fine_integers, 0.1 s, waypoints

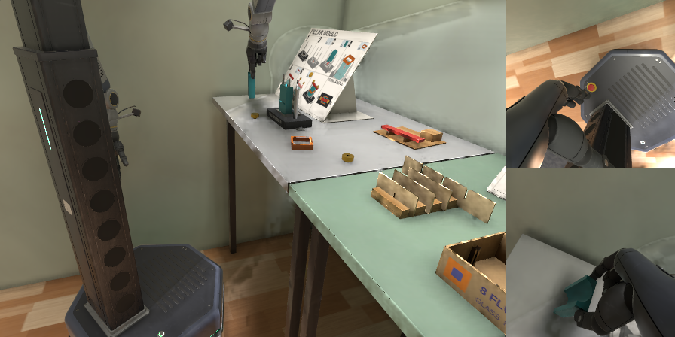R 546 27 910, 0 -1 -100, 69 72 0, 29, tips 15 17 124, 15 78 125, 6 44 64, -10 41 57, -21 41 52. L 42 154 637, -16 -71 -69, 2 -70 72, 96, tips 15 12 123, 21 -106 124, 4 -106 125, -13 -107 122, -28 -104 102. Base. Camera -375 -800 1109, 67 60 -43, 67 -74 1
54560,2661,90962,11677,29108,-67,2915,1490,1672,12418,1501,7769,12526,625,4405,6383,-963,4102,5730,-2147,4104,5178,4246,15384,63655,23333,-564,-1943,9600,1503,1200,12308,2110,-10567,12423,401,-10621,12529,-1256,-10691,12154,-2816,-10437,10222,0,0,0

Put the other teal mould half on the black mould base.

54978,-2377,91729,12057,29010,-13,1425,1648,4064,11908,1751,5412,12030,625,4502,6248,-1018,4160,5679,-2125,4144,5107,4233,15273,63597,23366,-605,-1956,9600,1501,1198,12309,2112,-10566,12424,401,-10619,12530,-1257,-10690,12154,-2817,-10436,10223,1,4,0
